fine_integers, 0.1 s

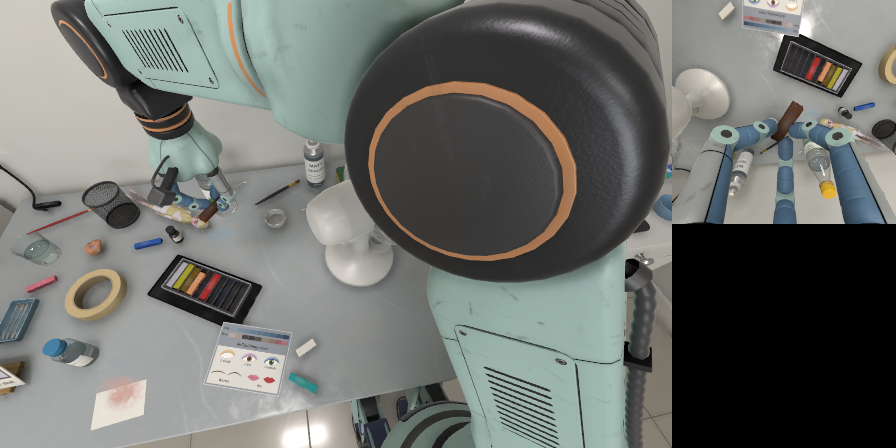R 390 348 256, -1 -1 -100, 63 77 -1, 14, tips 0 -17 146, 10 9 144, -11 9 144. Base. Head -10 56. Camera 53 197 635, 55 -10 -83, -17 -98 0
39024,34780,25570,-10555,-29502,173,1375,0,-1707,14581,1050,875,14408,-1080,874,14435,0,0,0,-1756,9757

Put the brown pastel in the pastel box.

36826,37631,21249,-9773,-29710,155,0,0,-1120,14312,822,522,14243,-855,510,14265,-2,18,0,-1761,9756
